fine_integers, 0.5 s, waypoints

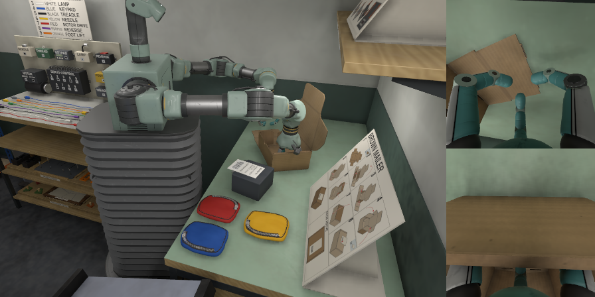R 578 -8 4, 2 9 -100, -93 37 1, 19, tips 0 -18 132, 15 9 132, -15 9 133. L 536 287 36, 4 -13 -99, -24 96 -14, 33, tips 0 27 133, 20 -11 129, -20 -12 129. Base. Camera 304 -1028 645, 1 87 -49, 100 -1 1
57833,-819,386,-17227,25458,958,1922,0,-1772,13223,1522,866,13238,-1524,879,13256,53551,28658,3590,-3839,30921,-2161,3342,0,2745,13323,2012,-1148,12923,-2023,-1198,12922,0,0,0

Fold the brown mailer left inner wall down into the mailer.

57802,-873,-543,-17206,25451,937,2210,0,-1910,13436,1750,980,13543,-1554,886,13272,53575,29183,2233,-3837,30897,-2154,4610,0,3103,13291,2664,-1553,13305,-2717,-1594,13318,3,11,1
